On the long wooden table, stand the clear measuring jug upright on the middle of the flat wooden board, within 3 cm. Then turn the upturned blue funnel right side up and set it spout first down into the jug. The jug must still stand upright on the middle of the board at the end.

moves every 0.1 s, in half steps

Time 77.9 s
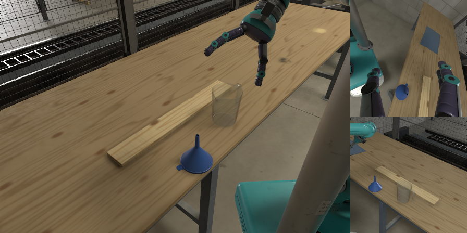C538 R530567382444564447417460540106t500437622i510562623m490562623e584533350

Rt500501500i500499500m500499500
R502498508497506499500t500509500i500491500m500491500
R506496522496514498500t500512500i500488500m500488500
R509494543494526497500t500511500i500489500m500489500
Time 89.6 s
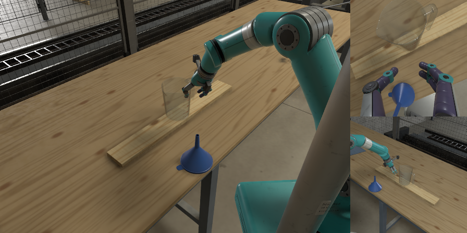C538 R513630451474588539591510539039t500473622i510526623m490526623e561549381

R505510396488474484500
R506512398486474483500
R505514396484472479500
R503518401482474480500
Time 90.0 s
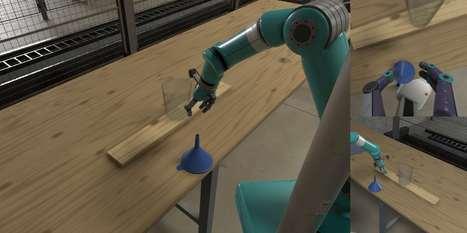C538 R514633429479594527583503555039t500473622i510526623m490526623e562544372

R505522409482476480500
R505522425483480482500
R505520444486484487500
R503514466491490492500
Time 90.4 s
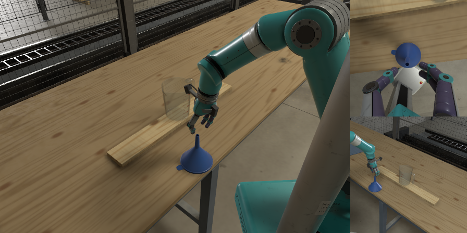C538 R515637413487598514575500566039t500473622i510526623m490526623e561542368

R502508483495494496500
R500504493
hold
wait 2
R499510503t500504501i500495500m500496501
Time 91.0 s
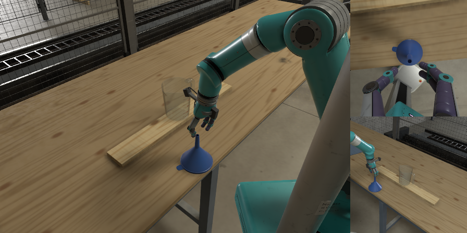C538 R516638411489599512573500568039t500473622i510526623m490526623e560543368

R499520503499500498500
R499534505t500505500i500495500m500496500
R497542506t500506500i500495500m500494500
R497546506t500506500i500495500m500494500
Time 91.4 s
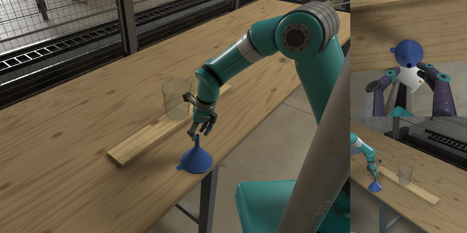C538 R515644412490599511573500568029t500478622i510521623m490522623e557545371

R496544505t500505500i500495500m500495500
R498534504t500506500i500495500m500494500
R499524503t500506500i500495500m500494500
R500514500t500506500i500495500m500494500
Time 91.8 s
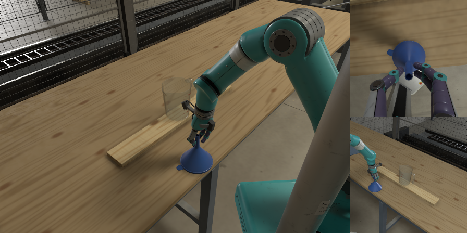C538 R515652413490599511573500568016t500485622i510515623m490515623e554549374

R498506501t500506500i500495500m500494500
Rt500504500i500497500m500494500
Rt500500499i500500499m500497500
Rt500507497i500494498m500495498
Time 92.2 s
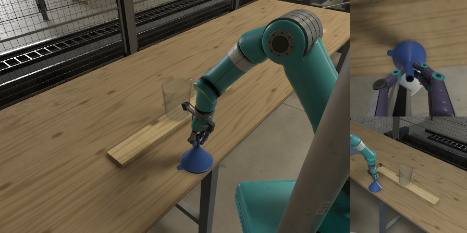C538 R514652413489599511573500568010t500487623i510514624m490511624e554549374

Rt500514494i500489496m500492496
Rt500514494m500492496
Rm500492496
R500498500
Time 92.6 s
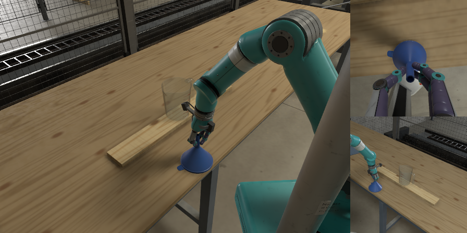C538 R514652413489599511573500568008t500489622i510513623m490510623e554549374

R501490502499496503500i500489496
R504478507499492505500
R508460518498484513500
R512446528496474521500
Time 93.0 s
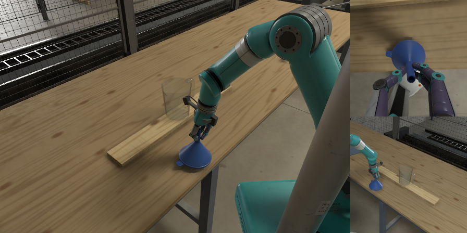C538 R515646415482598509567505574007t500490622i510513623m490510623e557547374

R517440538495464528500
R521442545494458534500i500488496m500492497
R522450550497456539500t500514494i500487495m500490496
R522462550500456544500t500515493i500485494m500489496
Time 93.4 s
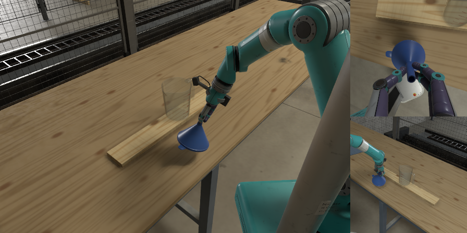C538 R519635424458591498540521589007t500490622i510513623m490509623e567545377

R523480549504458546500t500516492m500489495
R523496549505460548500
R521514545507462549500
R520528544510462550500
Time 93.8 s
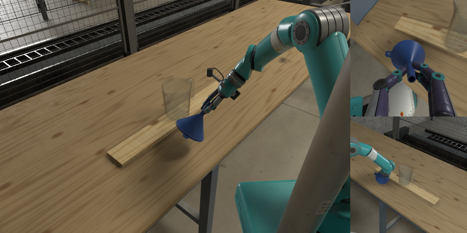C538 R522634433435575486510526596006t500490622i510513623m490509622e574552390

R519540542513464550500
R518548543515466549500t500514493m500491496
R513558543516466548500t500516492i500484493m500490496
R512564541516468544500
